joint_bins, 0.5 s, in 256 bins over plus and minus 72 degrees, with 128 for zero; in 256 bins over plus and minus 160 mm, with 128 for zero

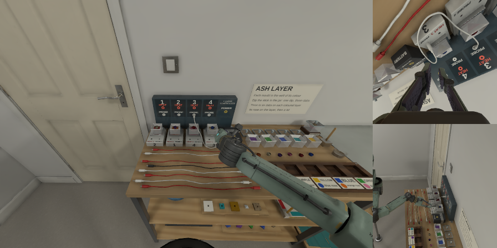R joints 94 93 -89 137 31 -55 -74, 746 -173 925, 90 -14 -41, 35 80 49, 18. Torso joints 599. Base. Camera 243 2 1345, 81 1 -59, 2 -100 0

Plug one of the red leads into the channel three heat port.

117 129 152 106 188 100 170 38 128 128 128 128
